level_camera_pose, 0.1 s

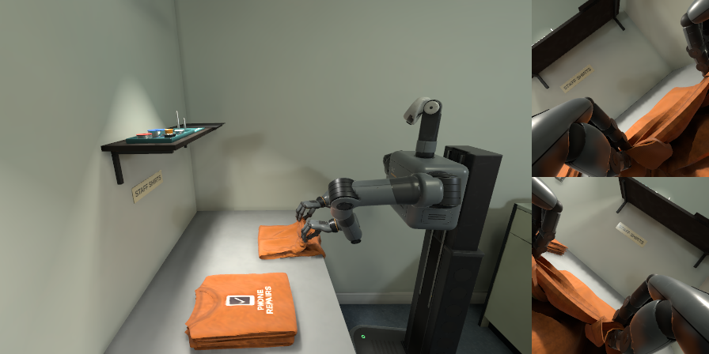R 182 631 1243, -54 83 -13, -81 -55 -20, 1, tips 16 36 124, 24 53 125, 6 54 126, -13 48 121. L 182 633 1055, -53 84 9, 83 54 -16, 0, tips 16 -39 124, 24 -53 125, 6 -52 126, -13 -48 121. Base. Camera 722, -1 29 96, 100 2 0
R546658561446583487419445480001t500500500i500500500m500500500r500500500 L546658514447584509583554484000t500500500i500500500m500500500r500500500 B500500500

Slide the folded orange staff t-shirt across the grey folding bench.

R548662561448584487418446480000t504530487i499482492m500488494 L548662514449585509584552484000t504473488i499517492m500511495
